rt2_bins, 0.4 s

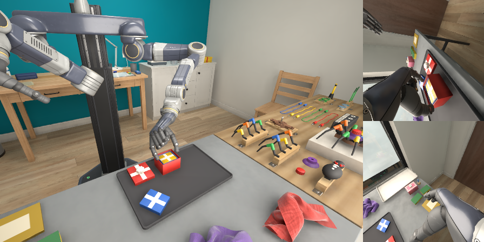R 582 -88 272, 24 62 -75, 72 -63 -29, 96, tips 15 -12 123, 21 106 124, 4 106 125, -13 107 122, -28 104 102. L 539 260 65, 62 19 -76, -30 95 0, 43, tips 15 -7 125, 15 -88 126, 6 -44 67, -10 -41 60, -22 -41 54. Base. Camera 1029 140 451, -84 29 -45, 31 95 4

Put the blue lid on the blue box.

0 128 128 128 128 128 128 0 128 128 128 128 128 128 128 128 128 128 128 128 128 128 128 133 125 136 129 129 132 135 128 128 128 128 128 128 128 128 130 128 129 131 128 128 129 128 128 128
